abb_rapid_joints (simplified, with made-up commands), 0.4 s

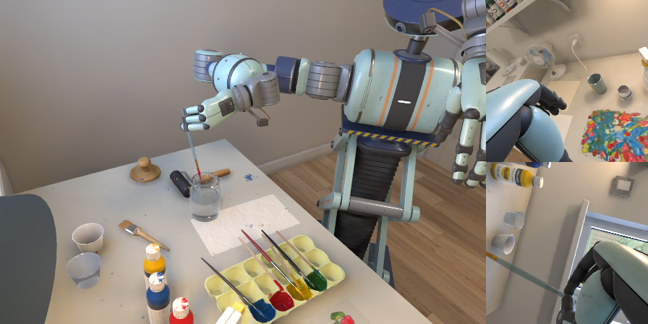R joints 106 92 -94 140 22 -107 14, 390 -546 274, -9 -92 -38, 99 -13 8, 0, tips 18 38 106, 19 52 108, 6 45 63, -10 42 56. L joints 115 1 -71 59 69 -100 54, 609 -45 417, 0 0 -100, -100 0 0, 96, tips 15 12 123, 21 -106 124, 4 -106 125, -13 -107 122. Torso joints 265. Camera 1110 -271 680, -82 -14 -56, -21 98 7
T_ROB_R: MoveAbsJ [106.4,91.8,-94.2,139.9,21.9,-107.2,13.9], v10, fine, tool0;
T_ROB_R: g_MoveTo 0.0;
T_ROB_R: Set_thumb [17.7,37.9,105.7];
T_ROB_R: Set_index [19.0,52.3,107.7];
T_ROB_R: Set_middle [6.4,44.7,62.6];
T_ROB_R: Set_ring [-10.1,42.5,55.9];
T_ROB_L: MoveAbsJ [115.0,1.1,-70.6,59.4,68.7,-99.5,54.4], v10, fine, tool0;
T_ROB_L: g_MoveTo 96.0;
T_ROB_L: Set_thumb [15.1,12.0,123.1];
T_ROB_L: Set_index [21.1,-105.7,124.2];
T_ROB_L: Set_middle [4.0,-106.2,125.3];
T_ROB_L: Set_ring [-12.5,-106.9,121.5];
Set_torso [265.3];

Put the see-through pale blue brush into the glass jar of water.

T_ROB_R: MoveAbsJ [105.6,92.7,-94.5,140.7,22.2,-106.3,14.7], v30, fine, tool0;
T_ROB_R: g_MoveTo 0.5;
T_ROB_R: Set_thumb [18.4,42.5,103.3];
T_ROB_R: Set_index [20.0,47.5,104.8];
T_ROB_R: Set_middle [6.4,44.8,62.6];
T_ROB_R: Set_ring [-10.1,42.5,55.8];
